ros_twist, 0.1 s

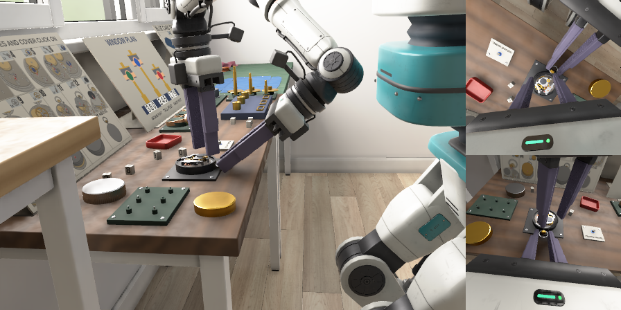R 433 61 19, 79 -5 -62, -7 -100 0, 24. L 474 42 46, -5 0 -100, -56 83 3, 52. Base. Camera 337 804 272, 11 -95 -31, -99 -9 -6

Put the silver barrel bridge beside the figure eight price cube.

right_twist: {linear: {x: 0.000, y: 0.000, z: 0.000}, angular: {x: 0.00, y: 0.00, z: 0.00}}
right_gripper: {position: 0.014}
left_twist: {linear: {x: 0.007, y: -0.009, z: -0.030}, angular: {x: 0.07, y: 0.05, z: 0.09}}
left_gripper: {position: 0.052}
cmd_vel: {linear: {x: 0.000, y: 0.000}, angular: {z: 0.00}}
